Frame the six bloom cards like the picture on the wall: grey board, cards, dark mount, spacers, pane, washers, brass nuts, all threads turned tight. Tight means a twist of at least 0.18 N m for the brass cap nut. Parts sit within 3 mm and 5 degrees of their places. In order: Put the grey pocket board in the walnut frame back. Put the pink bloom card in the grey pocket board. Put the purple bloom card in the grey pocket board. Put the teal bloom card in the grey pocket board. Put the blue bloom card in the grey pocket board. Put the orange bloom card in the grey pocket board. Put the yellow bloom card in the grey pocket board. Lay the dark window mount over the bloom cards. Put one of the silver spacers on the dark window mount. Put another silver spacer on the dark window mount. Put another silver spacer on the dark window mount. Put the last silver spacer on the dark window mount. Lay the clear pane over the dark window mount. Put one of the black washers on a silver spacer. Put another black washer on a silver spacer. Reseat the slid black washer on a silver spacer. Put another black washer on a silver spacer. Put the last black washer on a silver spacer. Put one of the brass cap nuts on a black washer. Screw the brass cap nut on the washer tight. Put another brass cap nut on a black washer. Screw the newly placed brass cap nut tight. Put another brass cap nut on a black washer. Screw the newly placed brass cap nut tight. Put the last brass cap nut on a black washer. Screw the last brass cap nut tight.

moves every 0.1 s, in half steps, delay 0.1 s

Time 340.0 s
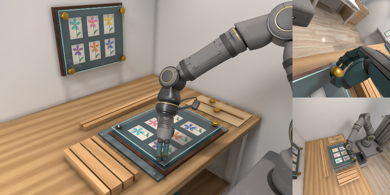C527 R516614384499600499489499401026t512519604i520558605m505557605e580528399

R502500503502358499500
R501500502502358499500
R501500502502358499500
R500500500502360499500
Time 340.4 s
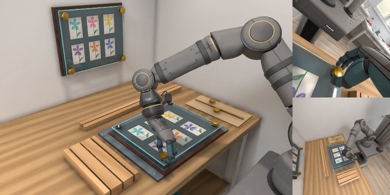C527 R516614384499600499555500416025t512520604i520558605m505558605e570535400

R500498500502384499500
R500498500502424499500
R501498502t500501500
hold
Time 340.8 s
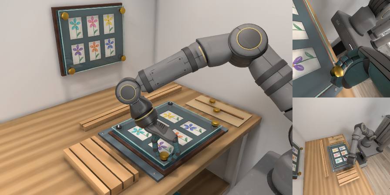C527 R516614384500600500595500467025t512520604i520558605m505558605e562538397

R501498502500496500500
hold
hold
Rt501500500i500499501m500498501
R501500502500510500500i500497500m500496500
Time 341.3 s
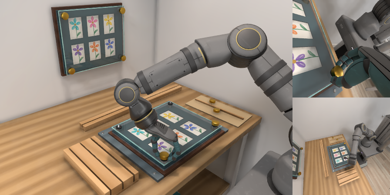C527 R516614384500600500596500473025t512520604i520558605m505557605e562538397

R501500502500546500500i500496500
R501500502500586500500t501505499i500499499m500499499
R501500502500618500500t501510498i499498499m500497498
R501498502498632501500t501514497i499496499m500495498
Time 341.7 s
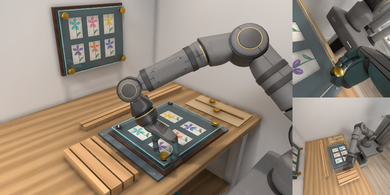C527 R516614384500600500585500447022t512521604i520556605m505555605e563538398

R501498502498638501500t502513497i499495499
R501498502497642499500i499495499m500495499
R501498502497642499500t503512497
R501498502497642499500i499495499
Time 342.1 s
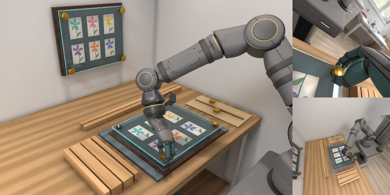C527 R515614384499600500525500403019t511523604i520555605m505554605e574533400

R501498502500642500500e576432444
R503498501500642500500
R503498501500642500500
R501498502498642501500
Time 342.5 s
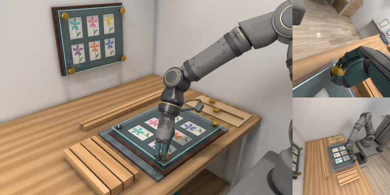C527 R515614384499600500440500420019t512522604i520555605m505554605e589520390

R501498502497642499500
R504498502499634498500
R506500501501598497500
hold
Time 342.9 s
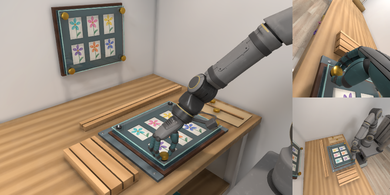C527 R516614385500600500402500481019t511523604i520555605m505554605e593512373

R503500501500522500500
hold
hold
hold
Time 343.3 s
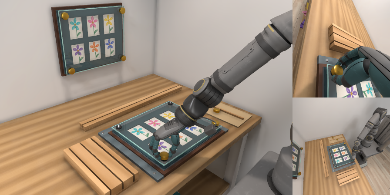C527 R516614385500600500400500491019t512524604i520556605m505555605e593512369

hold
R499498498500452500500t502506499i500496499m500497499
R499498498500408500500t499500500i500499500m500499500
R499498498500372500500t500499500i500501500m500501500
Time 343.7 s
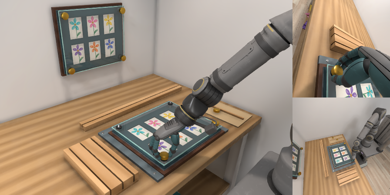C527 R516614385499600500402499480020t512523604i520556605m505554605e593512371

R503500501502358499500t500500499i500503500m500502500
R504502502502354499500t500500499i500503500m500503500
R503504505502354499500m500503500
R503504505502354499500
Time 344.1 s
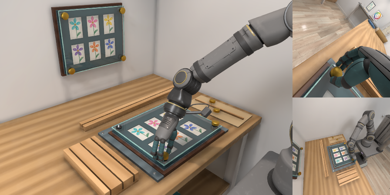C527 R515613384499600499451499413026t512519604i520558605m505557605e588522393

R502504503502354499500
R502502503502354499500t499501500
R501500502502354499500t499501500
R501500502502354499500
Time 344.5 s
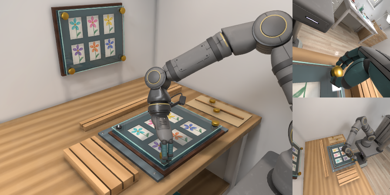C527 R516614384499600500520500402026t512519604i520559605m505558605e578530400

R501500502502352499500m500501500
R501498502500352500500
R500498500500360500500
R500498500500398500500
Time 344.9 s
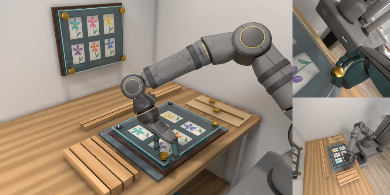C527 R516614384499600500589501455026t511520604i520559605m505559605e564538399

R500498500502442499500
hold
R501498502t501500500
hold
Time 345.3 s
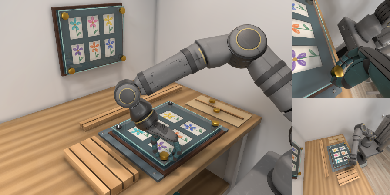C527 R516614384500600500598500479026t511520604i520559605m505559605e562538397

hold
Rt501504500i500496500m500495500
R501498502500510500500
R501500502500546500500t501499500i500498500m500498500
R501500502500586500500t501503499m500500499
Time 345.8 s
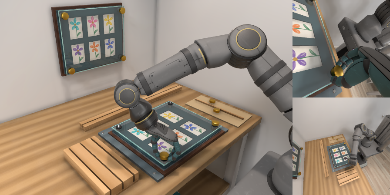C527 R516614384500600500597500476022t512521604i520556605m505556605e562538397

R501500502498618501500t501509498i499497499m500498498
R501498502497634499500t501513497i499495498m500496498
R501498502497640499500
R501498502497642499500t503513497i500495499m500496499
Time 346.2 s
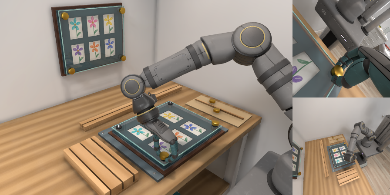C527 R516614384499600500564501423019t511523604i520555605m505555604e570535401

R501496502497642499500m500496499
R503496501497642499500e582436468
R503498501499642498500
R503498501500642500500
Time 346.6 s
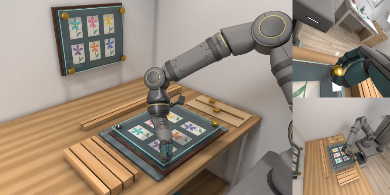C527 R515614384500600500501500400019t511523604i520555605m505555604e580529400

R503498501500642500500
R503498501498642501500
R503498501498644501500
R503498501499636498500
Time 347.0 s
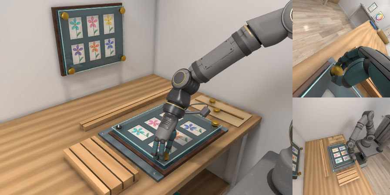C527 R515614385499600500429499429019t511523604i520555605m505554604e590518388

R506500501501600497500
Rt504514496i499496499
hold
hold
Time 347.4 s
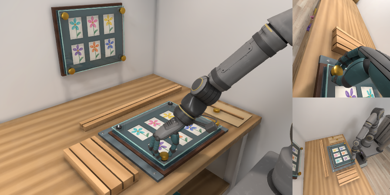C527 R516614385500600500401500484019t512523604i520555605m505555604e593512372

Rt504511497i499494498m500495498
hold
R499498498500476500500t502506499i499497499m500497499
R499498498500436500500t499500500i500500501m500500501
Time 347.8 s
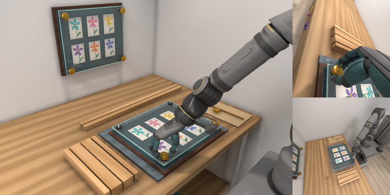C527 R516614385500600500401500485019t512524604i520556605m505555604e593512373

R499498498500396500500t500499500i500501500m500501500
R500500500500372500500i500502500m500502500
R502502503502364499500t500500499i500503499m500503499
R503504505502360499500i500503500
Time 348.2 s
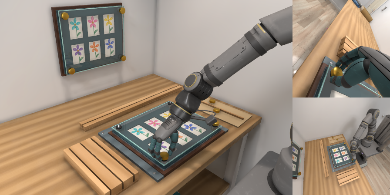C527 R515613384499600499423499436025t514519605i520557605m505556605e591518388

R503504505502360499500t498502499
R503504505502360499500
R503502505502360499500
R502502503502360499500
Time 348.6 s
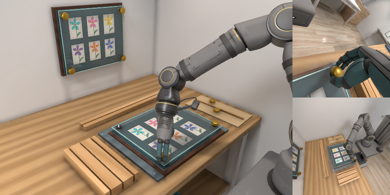C527 R515614384499600499490499400027t512519604i520559605m505558604e580529400

R501500502502360499500
R501500502502360499500
R501500502502360499500
R501500502502360499500
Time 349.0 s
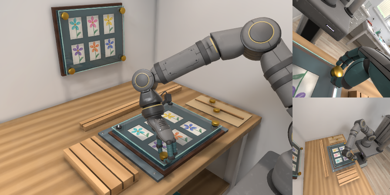C527 R516614384499600500555500417026t512520604i520559605m505558604e570535401

R500498500502382499500
R500498500502424499500
hold
hold
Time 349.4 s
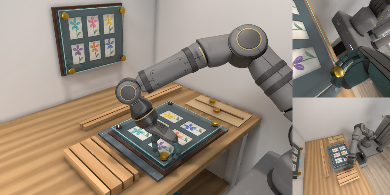C527 R516614384499600500596501471026t512520604i520559605m505558604e562538397

R503500501500496500500
hold
hold
R501498502t501499501i500498500m500499501
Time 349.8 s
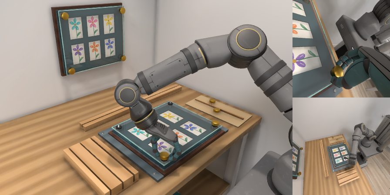C527 R516614384500600500597500474026t512520604i520559605m505558604e562538397

R501498502500510500500i500495500m500497501
R501498502500544500500
R501500502500586500500t501502500i500499500m499500500
R501500502500618500500t501508498i499498499m500498499
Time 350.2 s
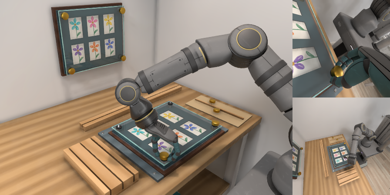C527 R516614384499600500590501456024t513519605i520556605m505556605e564538398

R501498502497634499500t501513497i499496498m500496498
R501498502497640499500t501515496i499494498m500494498
R501498502497642499500t502514497
R501498502497642499500t503513497
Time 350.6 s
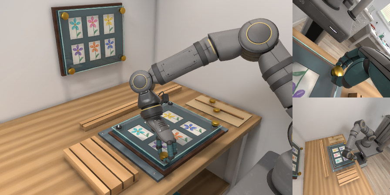C527 R516614384500600500535500406019t511522604i520554604m505555604e574533401

R501498502498642501500
R501498502498642501500
R503498501500642500500
R503498501499642498500e558432410
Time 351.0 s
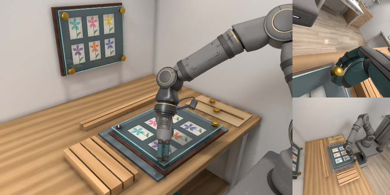C527 R515614384499600500458500409019t511522604i520555604m505554604e587523395

R501498502497642499500
R501498502498640501500
R503498501500634500500
R506500501501598497500
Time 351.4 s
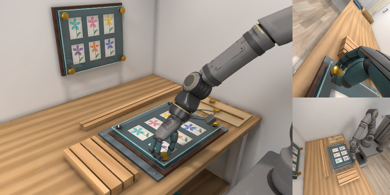C527 R515614385499600499406499466019t511522604i520554605m505554604e594514378

hold
hold
R501500502
hold
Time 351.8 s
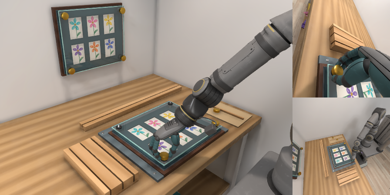C527 R516614385500600500401500490019t512524604i520556605m505555605e593512371

hold
hold
R499496498501454502500t502505499i499496499m500497499
R497496499501408502500t499500500i500499500m500500501
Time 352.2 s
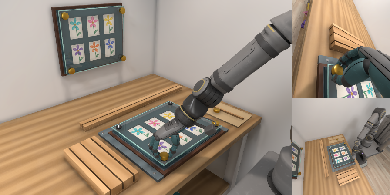C527 R516614385500600500401500489019t512524604i520556605m505555604e593512371

R499498498500372500500t500499500i500501500m500501500
R503500501500360500500t499500500i500502500m500502500
R504504502502356499500t499501499i500503500m500503499
R503504505502354499500i500501500m500502500
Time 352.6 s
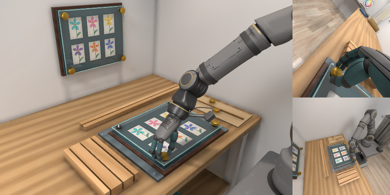C527 R515614384499600499435499424025t513519605i520557605m505557605e590519390

R503504505502354499500
R502502503502354499500
R502502503502354499500
R501500502502354499500t499502500
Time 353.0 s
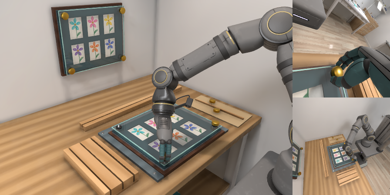C527 R516614384499600500511500401025t512520604i520558605m505558605e579530401

R501500502502354499500
R500500500502354499500
R500498500502354499500
R500498500500360500500
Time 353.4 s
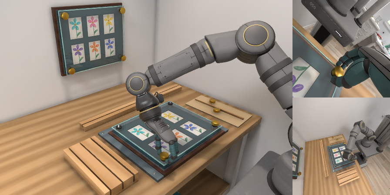C527 R516615385499600500579501439025t512520604i520558605m505558605e566538400

R499496498500398500500t499502499
R500496500
R500496500502476499500
R501498502
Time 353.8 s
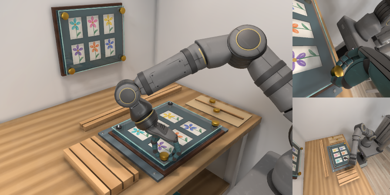C527 R516614384499600500598500478024t512521604i520558605m505558605e562539397

hold
hold
Rt501499501i500497501m500496501
R500498500500508500500
R500498500498544501500i500501500m500501500
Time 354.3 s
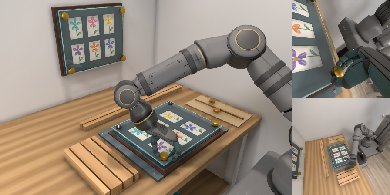C527 R516614384500600500598500479023t512520604i520556606m505556606e562539397

R501500502498586501500t501506499i500500499m500500499
R502500503500618500500t501511498i499497499m500497498
R502500503499634498500t501516496i499493498m500493497
R501498502499640498500m500494498
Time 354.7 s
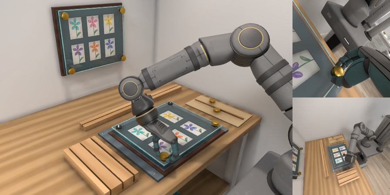C527 R516614384499600500573501431019t511523604i519555605m505554604e567537400

R501498502497642499500t503513497
R501498502498644501500
R501498502498644501500t504513497
R504498502497644499500
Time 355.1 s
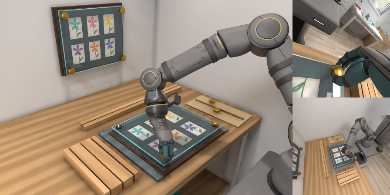C527 R515614384499600500502500400019t511523604i520555605m505554604e580529400

R504498502497642499500
R503498501497642499500
R503496501500642500500e550434399
R503496501500642500500
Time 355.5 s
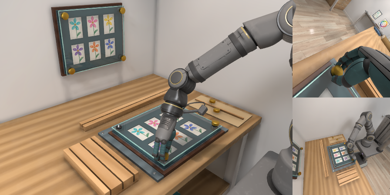C527 R515614385499600499430499429019t511523604i520555605m505554604e591519390

R503498501500636500500
R506502501499600498500
R506502501
hold
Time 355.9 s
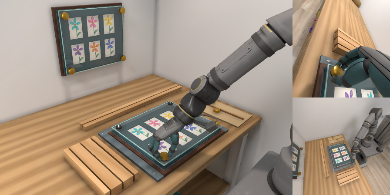C527 R516614385499600499402499481019t511523604i520555605m505554604e594513375

hold
R503500501502502499500
hold
hold
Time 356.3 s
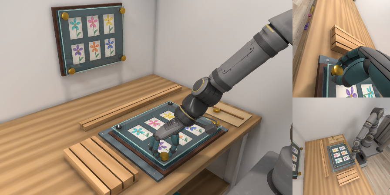C527 R516614385500600500401500485018t511524604i520556605m505555605e594512374

hold
R499498498500456500500t502506498i500496499m500497499
R499498498500412500500t499500500i500499500m500499500
R499498498500378500500t500499500i500501500m500501500
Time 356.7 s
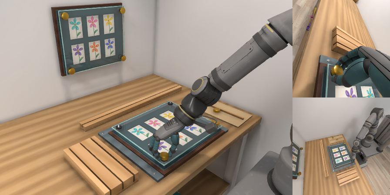C527 R515614384499600500406499467020t512522605i520555605m505554605e594514378

R503500501500364500500i500503500m500502500
R505502504502360499500t500500499i500504500m500503500
R503504505502360499500t499501499m500503500
R503504505502360499500i499500500
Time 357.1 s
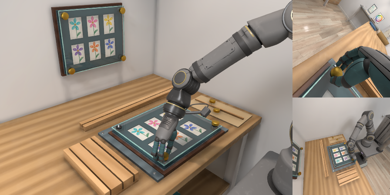C527 R516614384499600499454499411026t512519604i520559605m505557605e588523394

R502502503502360499500t498501500i500499500
R502502503502360499500
R501500502502360499500t499501500
R501500502502360499500
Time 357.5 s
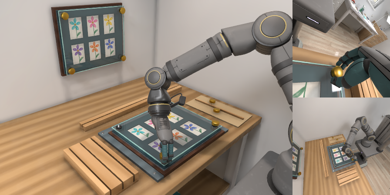C527 R516614384499600499530500404026t511519604i520558605m505558605e575533402

R501500502502360499500
R501498502502358499500
R500498500502366499500t501500500
R500498500500402500500
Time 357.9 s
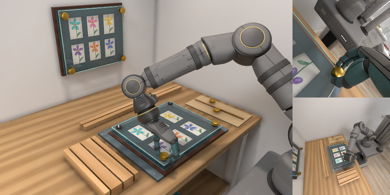C527 R516614384499600500588500452026t511519604i520558605m505558605e564538399

R500498500500444500500
hold
hold
hold
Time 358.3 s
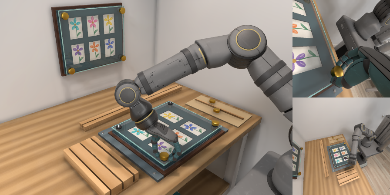C527 R516614384500600500597500475026t512519604i520558605m505558605e562539398

hold
R501498502500502500500t501505500i500497501m500496501
R501498502500510500500
R501500502500544500500t501500500i500496500m500496500
R501500502500586500500t501504499i500500499m500500499
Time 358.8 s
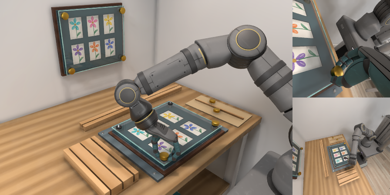C527 R516614384500600500597500474022t512521605i520556606m505556606e562539398

R501500502500618500500t502510497i499498498m500499498
R501498502499634498500t502515496i499497499m500497498
R501498502499640498500i499496499
R503498501497642499500i500495499m500496499
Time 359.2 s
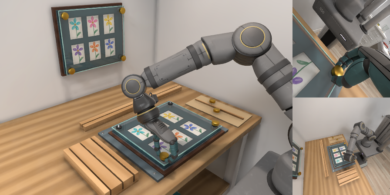C527 R516615384499600500569501428020t511523604i520555604m505555604e568537401

R503496501498642501500
R503496501498642501500
R503498501497642499500i499495499
R503498501497642499500t504512497
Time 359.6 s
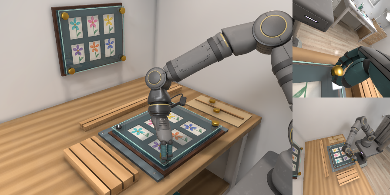C527 R515614384499600500498500400019t511523604i520555605m505555604e581529400

R503498501497642499500
R503496501500644500500
R503498501500644500500e534440383
R503498501499636498500
